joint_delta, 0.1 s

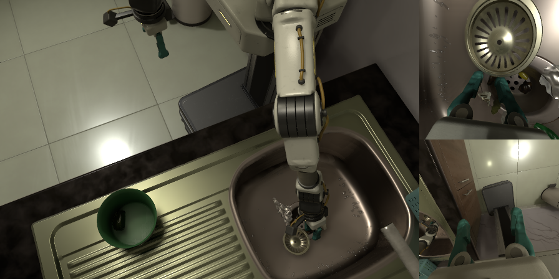R joints -33 19 9 117 -4 45 44, 334 60 1065, 0 0 -100, 0 -100 0, 72. L joints 60 101 -19 73 -10 -18 -45, 142 611 668, 2 47 -88, -5 -88 -47, 22. Torso joints 762. Camera 494 602 1780, -19 -33 -92, -87 49 1

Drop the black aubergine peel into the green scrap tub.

R501500500500500500499500 L497501499498504498501495
